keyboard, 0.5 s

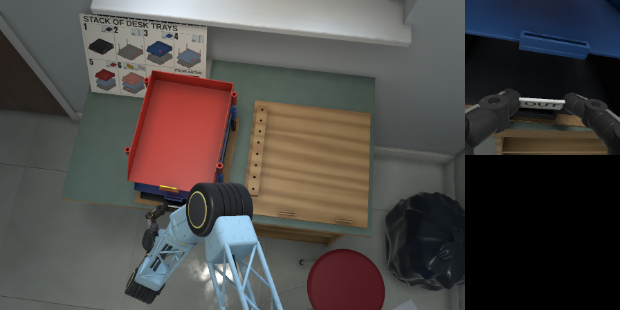R -188 1468 336, 24 38 89, 97 -14 -20, 44, tips 0 -35 175, 30 95 176, 0 32 177, -30 94 176. Camera 1522, 0 94 34, 100 0 0

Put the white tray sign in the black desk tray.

> d1 f2 w8 x15
